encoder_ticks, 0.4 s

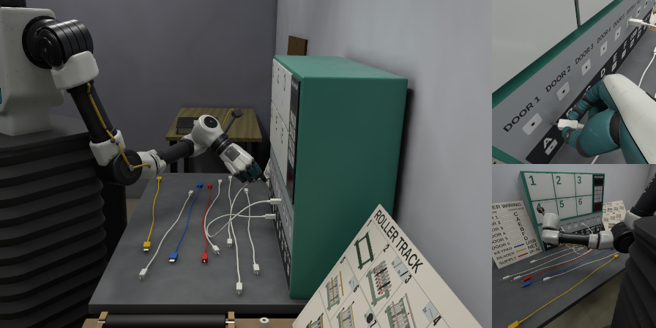R joints 13 8 85 -44 -85 135, 480 -433 931, 60 -33 -73, -52 -85 -4, 1, tips 15 36 123, 16 59 125, 7 45 63, -10 43 56, -22 42 51. Torso joints 432. Base. Camera -676 -1223 1386, 77 57 -28, 60 -80 2
2191,2134,3016,1548,1086,3590,1,15,36,123,16,59,125,7,45,63,-10,43,56,-22,42,51,432,0,0,2048

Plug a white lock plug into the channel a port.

2313,2053,2863,1450,931,3708,0,18,46,120,18,49,121,7,45,63,-10,42,56,-21,41,51,432,0,0,2048
